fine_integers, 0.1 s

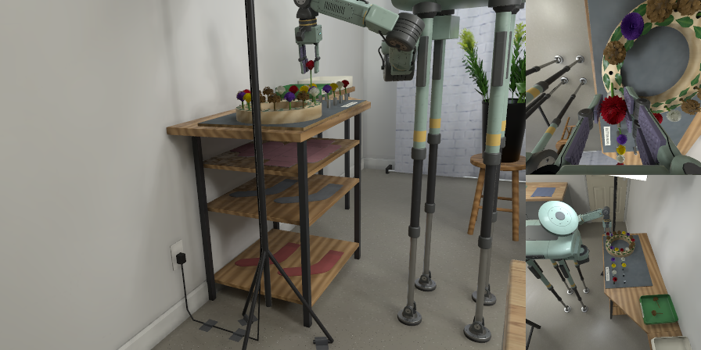R 468 291 1047, 5 -18 -98, 100 3 4, 33. Base. Camera -249 1802 1130, 51 -81 -28, -85 -52 -6
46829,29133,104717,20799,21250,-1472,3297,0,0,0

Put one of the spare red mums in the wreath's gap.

46828,29143,101076,20792,21249,-1472,3159,-2,3,0
